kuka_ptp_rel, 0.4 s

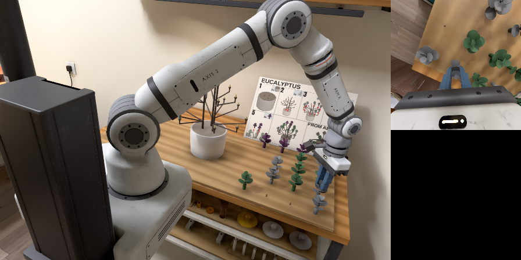R joints 51 50 91 0 40 4, 429 -461 926, -1 1 -100, 82 58 0, 19. Torso joints 613. Base. Camera -368 -353 1466, 80 36 -48, 44 -90 5

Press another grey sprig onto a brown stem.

PTP_REL {A1 -0.74, A2 -5.09, A3 0.87, A4 -0.03, A5 4.22, A6 -0.25}
GRIP(0.0)
